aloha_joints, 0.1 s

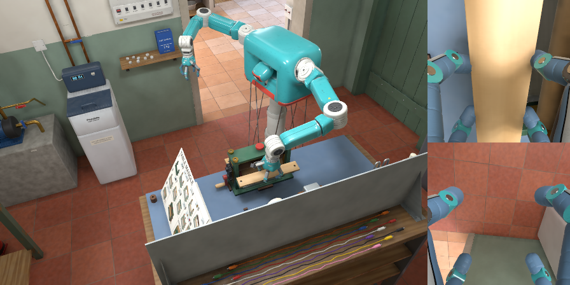R joints 78 85 -74 115 100 -83 95, 404 -363 260, 1 1 -100, 66 -75 0, 86, tips 0 -50 123, 50 0 123, 0 50 123, -50 0 123. L joints 46 83 -55 87 -80 77 -44, 430 492 151, -3 -17 -98, 56 -82 12, 68, tips 0 43 123, 37 0 122, 0 -38 122, -41 0 123. Torso joints 567. Base. Camera 1066 1296 1292, -31 -67 -67, -87 49 -8
[0.799, 1.443, -0.962, 1.519, -1.391, 1.349, -0.762, 0.54, 0.000, 0.043, 0.123, 0.037, 0.000, 0.122, 0.000, -0.038, 0.122, -0.041, 0.000, 0.123, 1.357, 1.491, -1.289, 2.006, 1.739, -1.446, 1.658, 0.68, 0.000, -0.050, 0.123, 0.050, 0.000, 0.123, 0.000, 0.050, 0.123, -0.050, 0.000, 0.123, 0.567, 0.000, 0.000, 0.000]

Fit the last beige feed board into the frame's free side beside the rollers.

[0.798, 1.444, -0.962, 1.525, -1.392, 1.347, -0.757, 0.42, 0.000, 0.015, 0.115, -0.002, -0.004, 0.103, -0.003, 0.004, 0.102, 0.003, -0.004, 0.103, 1.356, 1.491, -1.289, 2.005, 1.739, -1.445, 1.656, 0.68, 0.000, -0.050, 0.122, 0.050, 0.000, 0.124, 0.000, 0.050, 0.124, -0.050, 0.000, 0.123, 0.567, 0.000, 0.000, 0.001]
